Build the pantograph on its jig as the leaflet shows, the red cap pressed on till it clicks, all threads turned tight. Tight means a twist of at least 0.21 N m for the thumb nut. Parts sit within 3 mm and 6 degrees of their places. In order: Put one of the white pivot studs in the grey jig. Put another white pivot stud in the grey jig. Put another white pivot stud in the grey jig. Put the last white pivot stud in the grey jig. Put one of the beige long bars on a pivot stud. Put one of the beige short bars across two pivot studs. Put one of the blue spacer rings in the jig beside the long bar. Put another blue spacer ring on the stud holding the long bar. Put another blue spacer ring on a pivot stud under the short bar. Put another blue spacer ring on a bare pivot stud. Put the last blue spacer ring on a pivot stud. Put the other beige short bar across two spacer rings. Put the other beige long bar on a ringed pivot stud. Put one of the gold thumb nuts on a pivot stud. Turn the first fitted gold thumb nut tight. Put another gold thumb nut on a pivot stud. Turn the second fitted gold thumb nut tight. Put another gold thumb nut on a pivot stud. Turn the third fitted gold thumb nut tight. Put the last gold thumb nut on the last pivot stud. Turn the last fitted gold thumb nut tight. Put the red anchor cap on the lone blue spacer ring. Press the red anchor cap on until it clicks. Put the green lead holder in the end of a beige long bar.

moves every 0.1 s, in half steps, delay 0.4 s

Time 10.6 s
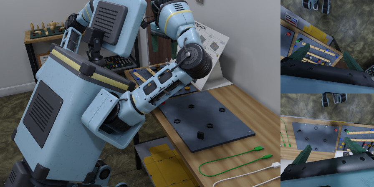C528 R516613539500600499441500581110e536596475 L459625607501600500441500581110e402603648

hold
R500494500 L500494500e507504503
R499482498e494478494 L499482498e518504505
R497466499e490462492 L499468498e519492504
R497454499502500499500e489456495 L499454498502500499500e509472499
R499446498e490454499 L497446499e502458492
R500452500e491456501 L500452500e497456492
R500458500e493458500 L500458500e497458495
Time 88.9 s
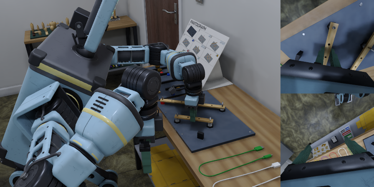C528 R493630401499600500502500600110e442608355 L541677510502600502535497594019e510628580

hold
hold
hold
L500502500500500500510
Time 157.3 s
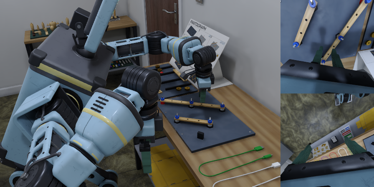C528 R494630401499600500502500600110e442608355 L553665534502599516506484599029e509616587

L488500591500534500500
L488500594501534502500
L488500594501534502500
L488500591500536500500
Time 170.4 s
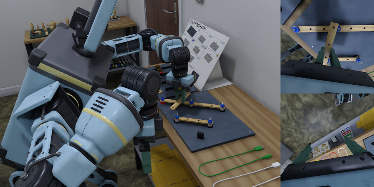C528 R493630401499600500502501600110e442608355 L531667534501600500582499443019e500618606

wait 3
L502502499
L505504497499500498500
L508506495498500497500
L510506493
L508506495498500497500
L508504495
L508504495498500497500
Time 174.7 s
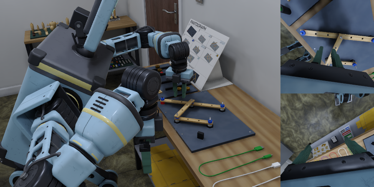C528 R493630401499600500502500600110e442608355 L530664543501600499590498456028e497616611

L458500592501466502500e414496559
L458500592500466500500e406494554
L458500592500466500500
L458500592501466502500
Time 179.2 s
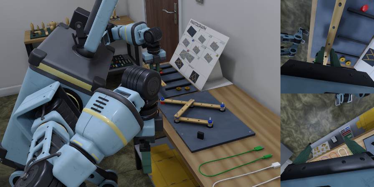C528 R494630401499600499502501600110e442608355 L507664596501600500595499530019e443617645

L552500404500526500500
L552502404499526498500
L549502403499524498500e583496429
L550500405499524498500e576492423
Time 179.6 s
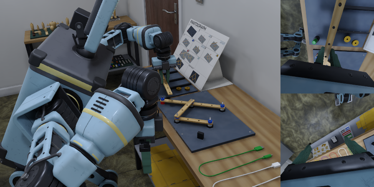C528 R493630401499600499502501600110e442609355 L518664574501600500599499511019e467616637

L552498404499526498500e572496417
L550500405500526500500e565500414
L550500405500524500500e557498412
L550500405499524498500e551498407
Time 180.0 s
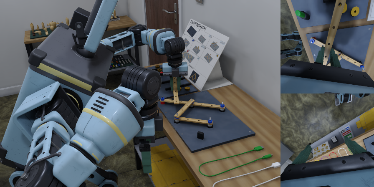C528 R494630401499600499502501600110e442608355 L529664553500600500600499492019e487616623

L552500404499526498500e544498404
L552502404499526498500e538498401
L550502405499526498500e532498395
L548498406499524498500e523496394
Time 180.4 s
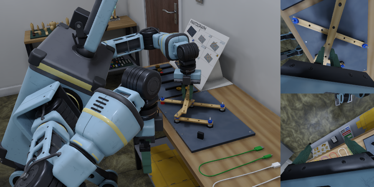C528 R494630401499600499502501600110e442608355 L540664532500600500596500473019e502616603

L545500415499522498500
L539506431501518497500
L527510454501512497500
L516514473499508498500
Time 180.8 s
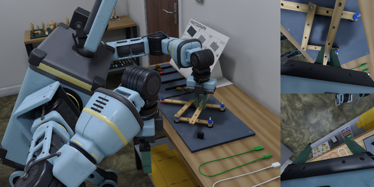C528 R494630401499600499502501600110e442608355 L550664511500600499589500454019e510615581

L508510490
L503502498
hold
hold
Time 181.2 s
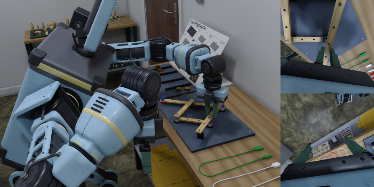C528 R494630401499600499502501600110e442608355 L557666497501600500583499444019e513615562

hold
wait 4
L498502501
L495504503
L492506505
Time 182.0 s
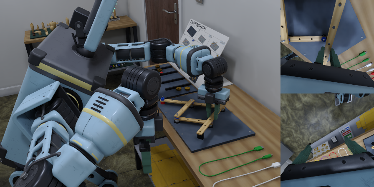C528 R493630401499600500502501600110e442608355 L558667497501600499582499443019e513616561

L492506505
L492506505
L492506505
L491506504501500502500
L491506504
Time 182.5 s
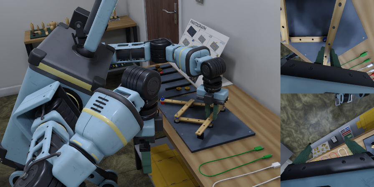C528 R493630401499600500502501600110e442608355 L557668497501600499582498443019e513617562

L492506503501500502500
L495508503503498505500
L498510501507500510500
L500510500508500512500
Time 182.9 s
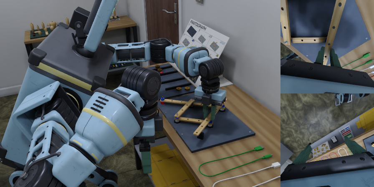C528 R493630401499600500502501600110e442608355 L555669498501600499582499443019e513617564

L502510499508500512500
L502510499509500513500
L502508499510500515500
L502508499507500510500
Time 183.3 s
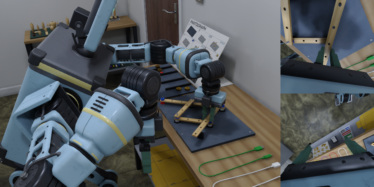C528 R493630401499600499502501600110e442608355 L554671499496600503582505443019e513618562

L502510499
L500510500498500494500
L499506503490500485500
L498504501484500479500e505496566
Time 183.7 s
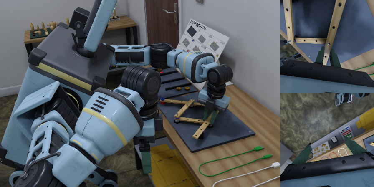C528 R493630401499600499502501600110e442608355 L554673499485598509581517445019e512619554

L498504501485500481500
L497504499491500487500
hold
L500502500497500499500
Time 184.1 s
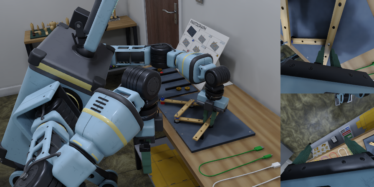C528 R494630401499600500502500600110e442608355 L554675499492600505582509444019e512620557

hold
hold
hold
L500502500500500500510
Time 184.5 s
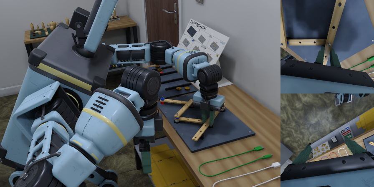C528 R493630401499600500502501600110e442608355 L554675499501600499583499444019e513620565

L500502500500500500509
hold
hold
L500486500
L501462502
